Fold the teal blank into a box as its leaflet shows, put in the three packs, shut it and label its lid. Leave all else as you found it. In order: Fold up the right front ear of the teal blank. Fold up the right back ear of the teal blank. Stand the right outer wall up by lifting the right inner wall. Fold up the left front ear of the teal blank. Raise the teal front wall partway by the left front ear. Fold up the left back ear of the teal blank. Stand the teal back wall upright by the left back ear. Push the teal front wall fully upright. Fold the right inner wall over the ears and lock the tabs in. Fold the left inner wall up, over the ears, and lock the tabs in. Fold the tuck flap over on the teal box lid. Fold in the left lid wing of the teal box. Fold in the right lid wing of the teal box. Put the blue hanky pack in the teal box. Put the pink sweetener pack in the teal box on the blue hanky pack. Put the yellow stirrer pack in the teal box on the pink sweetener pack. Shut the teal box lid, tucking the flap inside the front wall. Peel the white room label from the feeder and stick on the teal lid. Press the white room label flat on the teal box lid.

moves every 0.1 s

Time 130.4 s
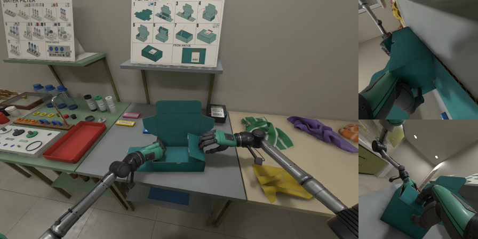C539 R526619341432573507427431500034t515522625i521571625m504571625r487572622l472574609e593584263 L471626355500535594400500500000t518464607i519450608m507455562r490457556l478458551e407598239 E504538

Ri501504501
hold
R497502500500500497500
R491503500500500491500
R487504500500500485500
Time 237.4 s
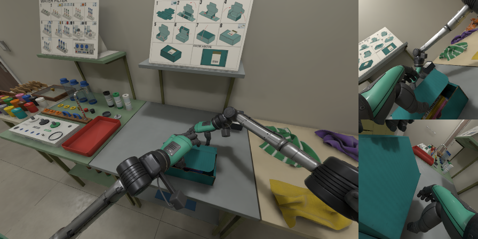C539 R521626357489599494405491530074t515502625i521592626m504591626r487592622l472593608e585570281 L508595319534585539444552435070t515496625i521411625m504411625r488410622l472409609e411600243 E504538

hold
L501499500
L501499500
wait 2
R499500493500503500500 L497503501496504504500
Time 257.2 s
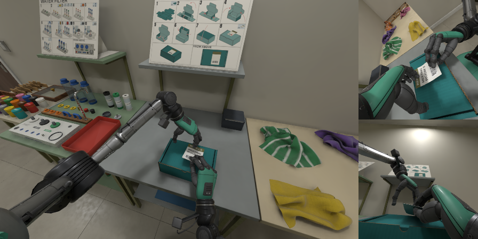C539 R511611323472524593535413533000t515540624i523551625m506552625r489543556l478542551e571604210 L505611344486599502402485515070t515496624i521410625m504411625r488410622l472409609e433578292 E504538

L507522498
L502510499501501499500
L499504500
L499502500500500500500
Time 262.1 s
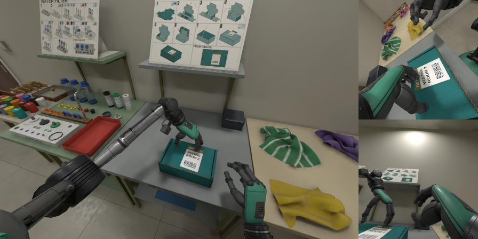C539 R539599305472524593535413534020t515529624i524564625m506564625r490540566l479539560e599583195 L506615344487599503402487516070t515496624i521411625m504410625r488410622l472409609e434580290 E504538

L499497500m500497501
L498492497
L494493485m500499500
L491499474m500502500
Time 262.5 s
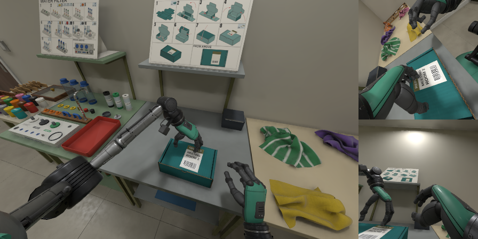C539 R539599305472524593535413534020t515529624i524564625m506564625r490540566l479539560e599583195 L505613341487599503402486516072t515496624i521411625m504407626r488410622l472409609e431581289 E504538

L492505479m500503499
L496507492m500503500
L500506500
L501504501
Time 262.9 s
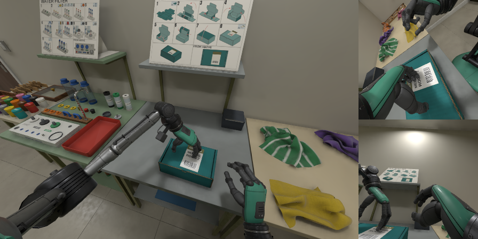C539 R539599305472524593535413534020t515529624i524564625m506564625r490540566l479539560e599583195 L503615336487599503402486516070t515496624i521411625m504411625r488410622l472409609e428583286 E504538

L500503501
hold
Lm499498500
hold
L499501501
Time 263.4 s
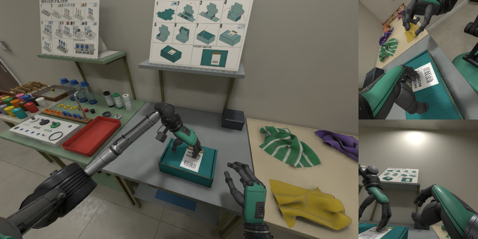C539 R539599305472524593535413534020t515529624i524564625m506564625r490540566l479539560e599583195 L503615336487599503402487516069t515496624i521411625m504412625r488410622l472409609e428584286 E504538

L499496501m499498501
L499492498
L495494486
L491499475m501501500
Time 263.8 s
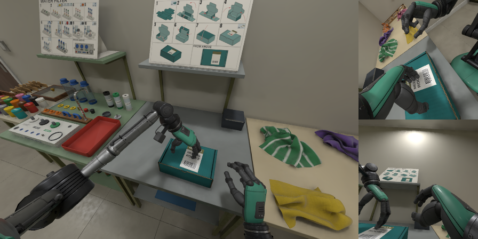C539 R539599305472524593535413534020t515529624i524564625m506564625r490540566l479539560e598583195 L501613332486599502402486516070t515496624i521411625m503410625r488410622l472409609e426584285 E504538

L493504480
L497507492
L500506499
L500504501
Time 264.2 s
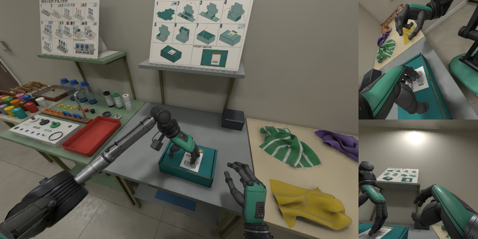C539 R539599305472524593535413534020t515529624i524564625m506564625r490540566l479539560e599583195 L500615328487599503402486516070t515496624i521411625m505411625r488410622l472409609e423586282 E504538

L500503501
hold
hold
Lm499498500
L499501500m499498501
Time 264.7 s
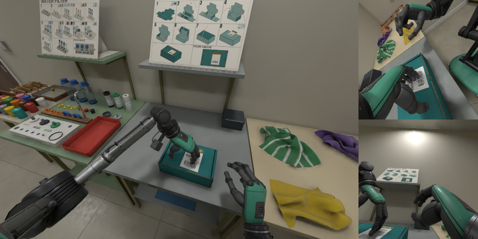C539 R539599305472524593535413534020t515529624i524564625m506564625r490540566l479539560e599583195 L501615328487599502402487516070t515496624i521411625m505411625r488410622l472409609e423586282 E504538

L499496500
L499492499m499498501
L497493493
L495499487m500501500
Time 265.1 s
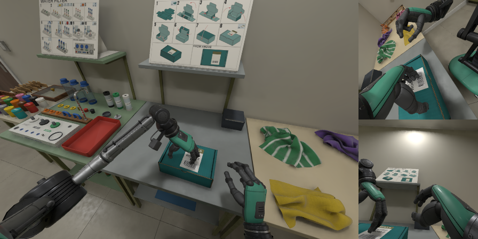C539 R539599305472524593535413534020t515529624i524564625m506564625r490540566l479539560e599583195 L499613326486599502402486516070t515496624i521411625m503410626r488410622l472409609e422586282 E504538

L496505489
L499507496
L500506500
L500504501
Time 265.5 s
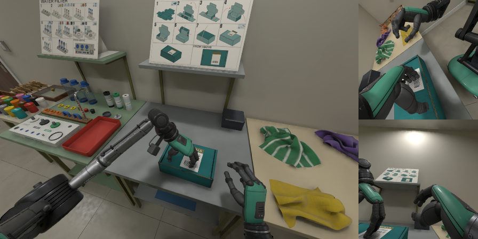C539 R539599305472524593535413534020t515529624i524564625m506564625r490540566l479539560e599583195 L499615324487599502402487516070t515496624i521411625m504411625r488410622l472409609e420587280 E504538

hold
Lm500499500
hold
hold
R516494495t500494500i500506500m500506500 L496480502t500504500i500495500m500494500r500496500l500496498
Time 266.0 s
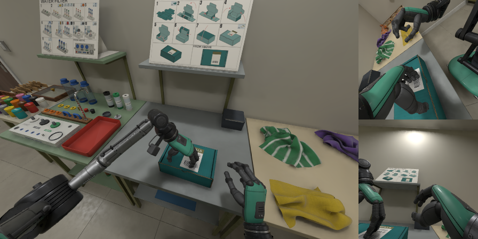C539 R540598305472524593535413534021t515529624i524565625m506564625r490540566l479539560e599583195 L499615324487599502402487516070t515496624i521411625m504411625r488410622l472409608e420587280 E504538

R533488489t500489500i500511500m500511500 L489460504t500510500i500492500m500487500r500490500l500492497
R540485486t500489500i500511500m500511500 L476459510m500490500
R537486487m500507500 L461472515i500494500m500496500
R521491492 L452480518l500496498
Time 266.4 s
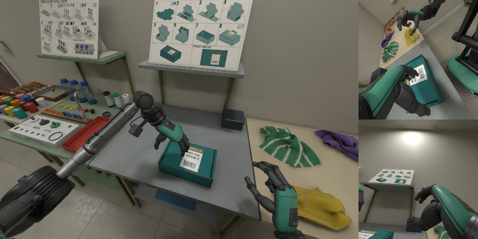C539 R555593300471525592535413534044t515518624i524576626m506576625r490540566l479539560e611566195 L486600329487599503402486516090t515506624i521401625m504400625r488401622l472403606e415582283 E504538

R506496498 L449484519
L449485520
L450485520
L451485519e478480499
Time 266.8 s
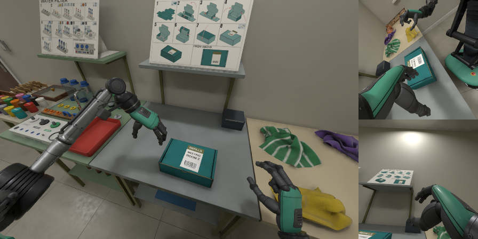C539 R556592299471524593535413534045t515517624i524577626m506577625r490540566l479539560e613564194 L465593338487599502402487516090t515506624i521400625m504401625r488401622l473402606e406576282 E504538

L455486517e479479500
L471490511
hold
hold
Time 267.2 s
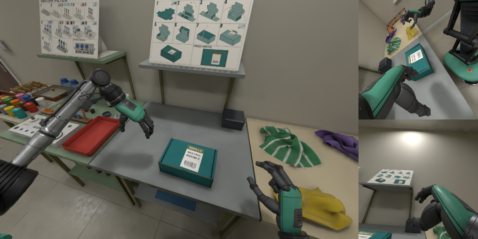C539 R556592299472524593535413534045t515517624i524577626m506577625r490540566l479539560e613564194 L455590341487599502402487516090t515506624i521400625m504401625r488401622l473402606e400570281 E504538

hold
L501500500
hold
R499499499
hold
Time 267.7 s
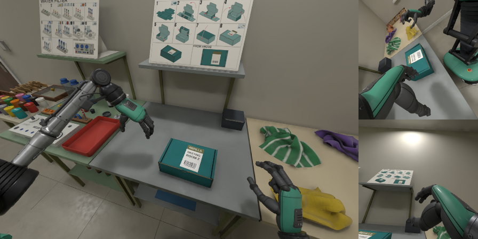C539 R556592299472524593535413534045t515517624i524577626m506577625r490540566l479539560e613564194 L455590341487599502402486516090t515506624i521400625m504401625r488401622l473402606e400570281 E504538

L500500500
hold
hold
L522507502t500494500i500507500m500505500r500505500l499505502
L544513504r500510500
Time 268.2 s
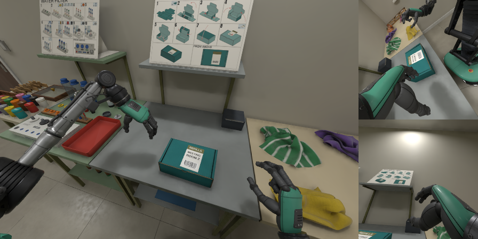C539 R556592299472524593535413534045t515517624i524577626m506577625r490540566l479539560e613564195 L458591342487599502402486516087t515504624i521402625m504402625r488402622l473404606e402571283 E504538

L555516504t500494500i500506500m500505500r500504500l500505502
L556515504t500495500i500504500m500505500r500504500
L555516504t500498500m500501500
L553516503t500492500i500505500m500502500
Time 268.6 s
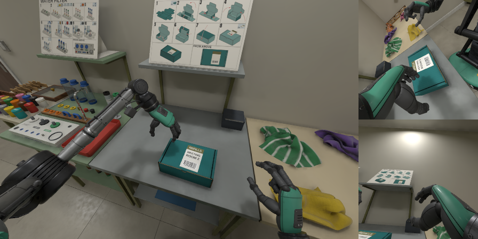C539 R555592299472524593535413534045t515517624i524577626m506577625r490540566l479539560e612564194 L484599344486599502402486516074t515497624i521410625m504408625r488409622l473411609e416574289 E504538

L551518503t500498500i500501500m500502500
L548522502m500503500
L536529501
L521534500
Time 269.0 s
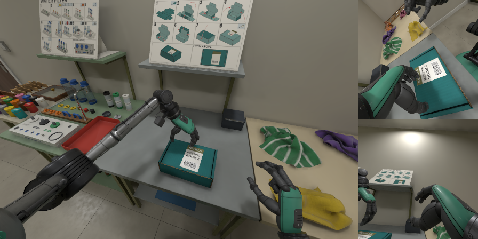C539 R555592299472524593535413534045t515517624i524577626m506577625r490540566l479539560e612564194 L502610344486599502402486516069t515495624i521411625m504410625r488410622l473410609e429576292 E504538

L509525499
L501512500
L499504500
L499502500
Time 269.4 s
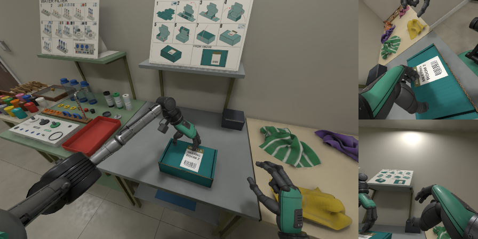C539 R556592299472524593535413534045t515517624i524577626m506577625r490540566l479539560e613564195 L503615345487599503402487516069t515495624i521411625m504411625r488410622l473410609e431579291 E504538

hold
Lm500500501
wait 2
Lm500499501
L499503500
L498499500
L494480500
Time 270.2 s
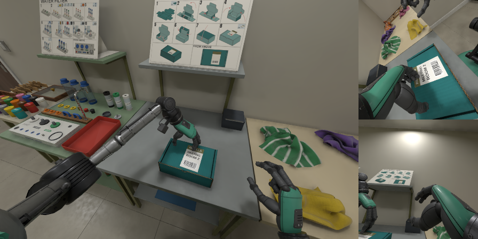C539 R555592299472524593535413534045t515517624i524577626m506577625r490540566l479539560e612564194 L503614344487599502402486516070t515495624i521411625m504410626r488410622l473410609e431579291 E504538

L487461499
L472460498
L456473497
L447481497m500500499
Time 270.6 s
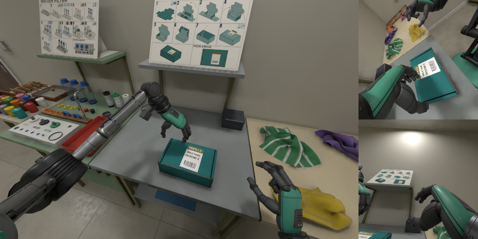C539 R555592299471524593535413534045t515517624i524577626m506577625r490540566l479539560e612564194 L489599344487599503402486516070t515495624i521411625m504410626r488410622l473410609e423575291 E504538

L445485497
L445486497
L445486496
L445486496
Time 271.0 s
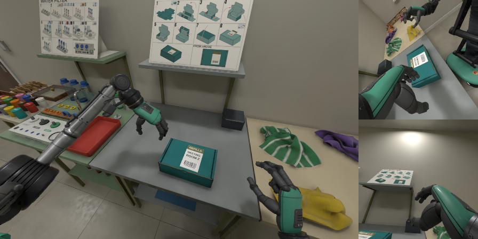C539 R555592299471524593535413534045t515517624i524577626m506577625r490540566l479539560e612564194 L466593342487599503402487516070t515495624i521411625m504410625r488410622l473410609e408573285 E504538

L449487497
L468492498
L488497499
hold
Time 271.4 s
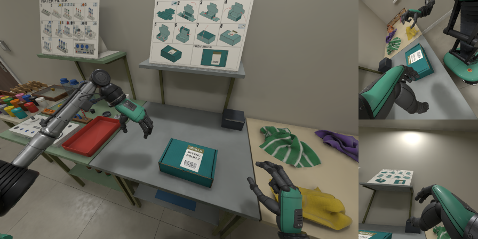C539 R556592299471524593535413534045t515517624i524577626m506577625r490540566l479539560e613564194 L455590341487599503402487516070t515495624i521411625m504410625r488410622l473410609e400571281 E504538

hold
hold
hold
L500500500
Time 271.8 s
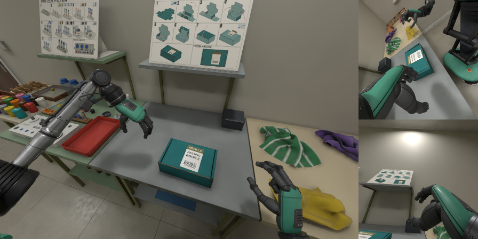C539 R556592299472524593535413534045t515517624i524577626m506577625r490540566l479539560e613564194 L455590341487599502402486516070t515495624i521411625m504410625r488410622l473410609e400571281 E504538

hold
hold
hold
hold
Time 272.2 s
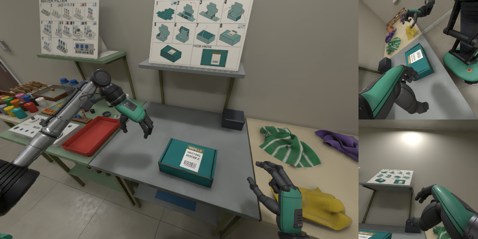C539 R555592299472524593535413534045t515517624i524577626m506577625r490540566l479539560e612564194 L455590341487599502402486516070t515495624i521411625m504410625r488410622l473410609e400571281 E504538

hold
hold
hold
hold
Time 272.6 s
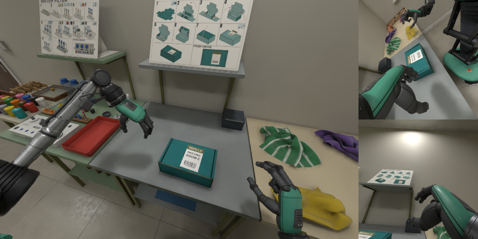C539 R556592299472524593535413534045t515517624i524577626m506577625r490540566l479539560e613564194 L455590341487599502402486516070t515495624i521411625m504410625r488410622l473410609e400571281 E504538

done
